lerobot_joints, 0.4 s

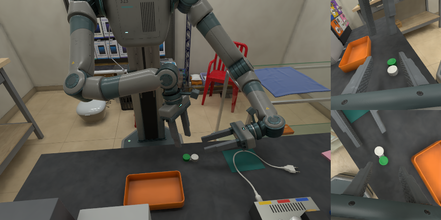R joints 55 3 -70 91 -133 92 28, 578 133 119, 17 19 -97, 74 -67 0, 60. L joints 30 36 -30 63 -63 85 -110, 592 225 87, -5 -95 -31, -97 12 -20, 60. Torso joints 826. Base. Camera 1064 23 630, -80 7 -60, 11 99 -3
{"right_j1.pos": 55.0, "right_j2.pos": 3.3, "right_j3.pos": -70.3, "right_j4.pos": 91.1, "right_j5.pos": -133.1, "right_j6.pos": 91.7, "right_j7.pos": 27.8, "right_grip.pos": 47, "left_j1.pos": 29.9, "left_j2.pos": 35.9, "left_j3.pos": -29.9, "left_j4.pos": 63.1, "left_j5.pos": -63.0, "left_j6.pos": 84.9, "left_j7.pos": -110.5, "left_grip.pos": 47, "t1.pos": 825.6, "forward.pos": 0.0, "left.pos": 0.0, "turn_left.pos": 0.0}

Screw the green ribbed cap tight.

{"right_j1.pos": 55.1, "right_j2.pos": 3.3, "right_j3.pos": -70.3, "right_j4.pos": 91.0, "right_j5.pos": -133.1, "right_j6.pos": 91.8, "right_j7.pos": 27.8, "right_grip.pos": 47, "left_j1.pos": 30.1, "left_j2.pos": 36.9, "left_j3.pos": -29.4, "left_j4.pos": 64.2, "left_j5.pos": -62.3, "left_j6.pos": 85.5, "left_j7.pos": -109.3, "left_grip.pos": 47, "t1.pos": 825.5, "forward.pos": 0.1, "left.pos": 0.0, "turn_left.pos": 0.0}
